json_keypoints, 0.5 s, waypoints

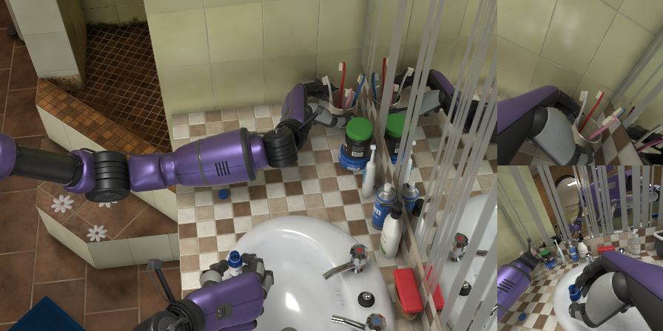R 661 193 985, 7 77 -63, 100 -8 1, 27, tips 26 54 218, 41 107 220, 11 108 220, -18 75 98, -39 73 89. L 1019 727 921, 83 29 -48, 34 -94 1, 70, tips 26 -32 218, 42 -130 219, 11 -128 219, -18 -75 98, -39 -73 89. Camera 651 -658 2458, 4 61 -79, 99 -11 -4
{"right": {"points": [652.8, 99.8, 1061.0, 637.3, 194.6, 985.3, 684.6, 190.7, 985.6], "thumb": [25.9, 54.0, 217.5], "index": [40.9, 107.0, 219.6], "middle": [11.4, 108.3, 219.5], "ring": [-17.9, 75.2, 97.9], "little": [-39.0, 73.5, 89.1]}, "left": {"points": [919.3, 692.6, 977.8, 1034.0, 684.9, 921.1, 1003.8, 769.8, 920.0], "thumb": [26.2, -32.3, 217.7], "index": [41.7, -129.6, 219.3], "middle": [11.2, -127.7, 219.3], "ring": [-17.6, -75.3, 97.8], "little": [-38.6, -73.3, 88.7]}}

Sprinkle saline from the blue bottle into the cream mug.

{"right": {"points": [652.6, 99.6, 1061.2, 644.6, 193.9, 985.6, 676.9, 191.2, 985.8], "thumb": [27.8, 71.0, 213.4], "index": [39.5, 98.3, 217.2], "middle": [10.2, 100.0, 216.2], "ring": [-17.6, 75.2, 98.1], "little": [-37.7, 72.6, 89.2]}, "left": {"points": [921.9, 693.6, 971.1, 1033.5, 693.1, 913.0, 1007.9, 764.0, 912.1], "thumb": [27.8, -51.3, 214.7], "index": [41.2, -119.8, 217.5], "middle": [10.3, -119.3, 217.1], "ring": [-17.9, -75.8, 97.5], "little": [-37.8, -73.3, 88.6]}}
